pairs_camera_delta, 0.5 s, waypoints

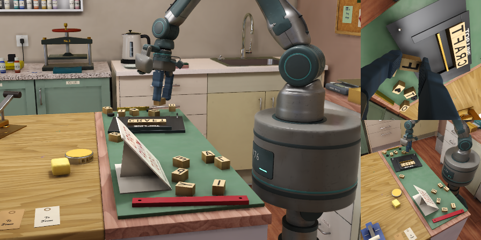R -83 -81 1670, -12 99 10, -59 1 -81, 38. Base. Camera 429, 0 -97 -24

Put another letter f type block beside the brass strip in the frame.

position x=-24 y=+31 z=-55 rotation rx=-0.6 ry=-37.7 rz=-9.8 grip=-6 | base forward=+0 left=+0 turn_left=+0.0
